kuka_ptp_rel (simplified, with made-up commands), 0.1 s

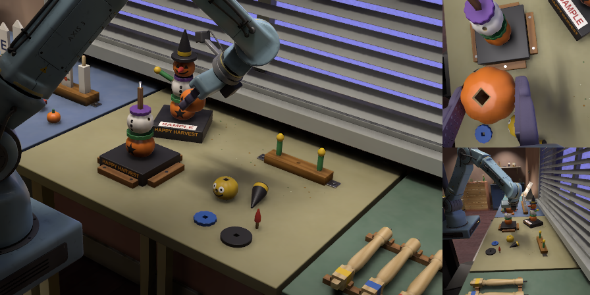R joints 30 36 5 98 9 85 20, 528 -108 195, -3 64 -76, 100 5 0, 51. Torso joints 486. Camera -616 -949 817, 73 50 -46, 58 -81 5

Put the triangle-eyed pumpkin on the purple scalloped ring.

PTP_REL {A1 -1.30, A2 -0.72, A3 1.82, A4 -0.43, A5 -4.41, A6 3.00, A7 -2.95}
GRIP(41.1)
